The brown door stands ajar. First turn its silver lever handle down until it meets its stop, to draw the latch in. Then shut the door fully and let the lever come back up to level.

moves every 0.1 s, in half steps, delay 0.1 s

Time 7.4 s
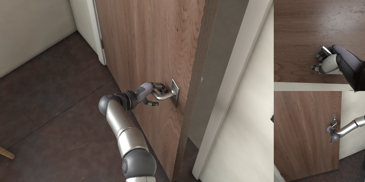C565 R512858409569572491546466582027t513520604i518559605m503559605r490560602e495797331

R608522538504480501500
R596522536504482501500
R583522529504484501500
R570522524504486501500
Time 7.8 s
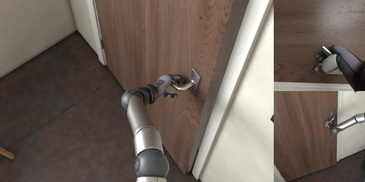C565 R527858417569572498538466586027t513520604i518559605m503559605r490560602e503799331

R557522518
R547522512504492501500
R540522508
R531522502504494501500i500500499
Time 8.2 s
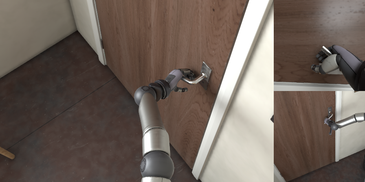C565 R535858421569572502533467588027t513520604i518559605m503559605r490560602e506802331

hold
Ri500501500
hold
hold
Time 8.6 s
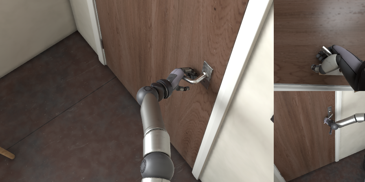C565 R536858422570571504530466589027t513520604i518559605m503559605r490560602e507803331

hold
R516516503512500513500
R509510512522500521500
R501500522532500528500
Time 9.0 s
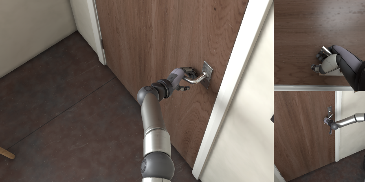C565 R536858423569572506531464588027t513520604i518559605m503559605r490560602e507803331

R491488526539500533500
R486476529543500534500
R486470529543500534500m500503501
R484468526543500534500r500503500
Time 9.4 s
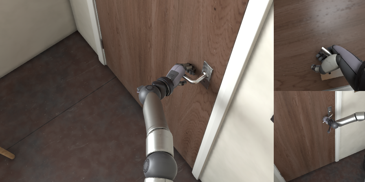C565 R534856427558579518537454581026t513520604i518559605m504557605r490557602e508802331

R486466523543500534500m500504501
R485460520545500535500r500504500
R484458516542500532500m500504501
R483454505532500524500m500504501r499504501
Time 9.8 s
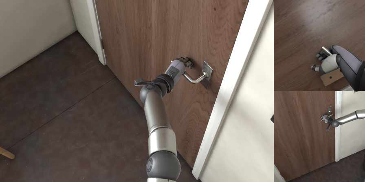C565 R530850431544582536546445569026t513520604i518559605m504558605r490558602e510797330

R482452492
R479450480509502505500m499503500
R479446476m500500499r500499500
R484460480m500498499
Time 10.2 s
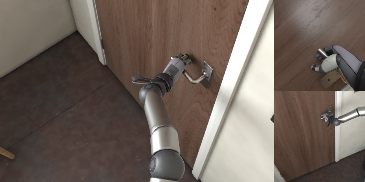C565 R527841431536581547552441561028t513520604i518559605m503562606r489562603e511790328

hold
R496492494r500499500
hold
hold
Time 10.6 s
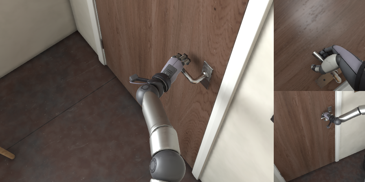C565 R526838429536580547553441561027t513520604i518559605m503560605r489560602e512785326

R494488492t500495500i500505500m500505500r500504500
R488476485t500486500i500513500m500513500r500511500
R480456474r500511500
R473438463r500509500
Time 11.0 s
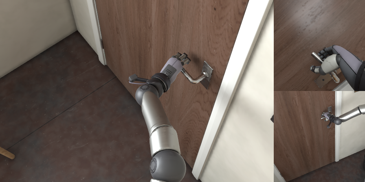C565 R525837429536580547553441561036t513516604i518564605m503564605r489564603e512784326

R463420453t500496500
R460410446
R456408444
R460412446
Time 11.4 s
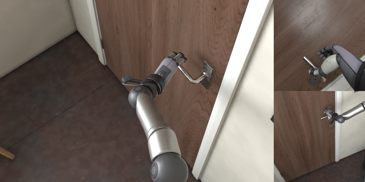C565 R520824421536580548553440561054t513506604i518572605m503572605r489572603e512773321

R466428457
R474444465
R484466480
hold
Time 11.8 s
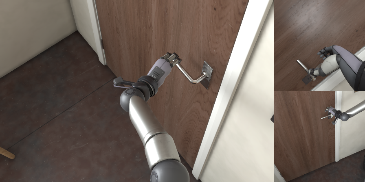C565 R515813414536580548552440561054t513506604i518572605m503572605r489573603e512763314

hold
hold
hold
hold
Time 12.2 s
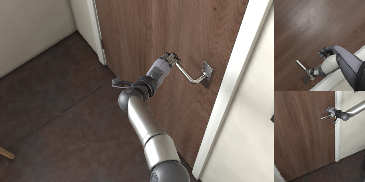C565 R514812414536580547553441561054t513506604i518572605m503572605r489573603e512762313

hold
hold
hold
hold
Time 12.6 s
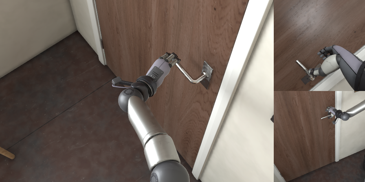C565 R514812414536580547553441561054t513506604i518572605m503572605r489573603e512762313

hold
hold
hold
hold
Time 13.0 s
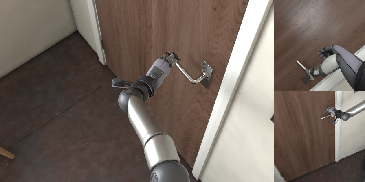C565 R514812414536580547553441561054t513506604i518572605m503572605r489573603e512762313

done
